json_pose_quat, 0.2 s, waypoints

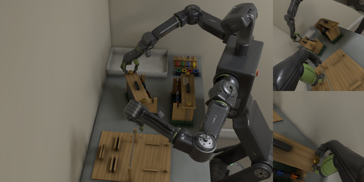R 589 -7 173, 0 0 -100, 86 51 0, 31, tips 15 24 124, 24 69 126, 6 70 125, -10 40 66, -21 39 60. L 340 408 244, 0 1 -100, -20 98 1, 31, tips 15 -24 124, 23 -70 125, 6 -69 125, -10 -40 66, -21 -39 59. Base. Camera -61 1376 1390, 30 -68 -67, -92 -40 -1
{"right": {"position": [0.589, -0.007, 0.173], "rotation": [0.000, 0.494, 0.870, -0.002], "gripper": 0.031, "thumb": [0.015, 0.024, 0.124], "index": [0.024, 0.069, 0.126], "middle": [0.006, 0.070, 0.125], "ring": [-0.010, 0.040, 0.066], "little": [-0.021, 0.039, 0.060]}, "left": {"position": [0.340, 0.408, 0.244], "rotation": [0.000, -0.099, 0.995, 0.003], "gripper": 0.031, "thumb": [0.015, -0.024, 0.124], "index": [0.023, -0.070, 0.125], "middle": [0.006, -0.069, 0.125], "ring": [-0.010, -0.040, 0.066], "little": [-0.021, -0.039, 0.059]}, "base": [0.000, 0.000, 0.000]}

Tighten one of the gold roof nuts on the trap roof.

{"right": {"gripper": 0.029, "thumb": [0.015, 0.027, 0.124], "index": [0.024, 0.066, 0.126], "middle": [0.006, 0.067, 0.125]}, "left": {"little": [-0.021, -0.039, 0.058]}}
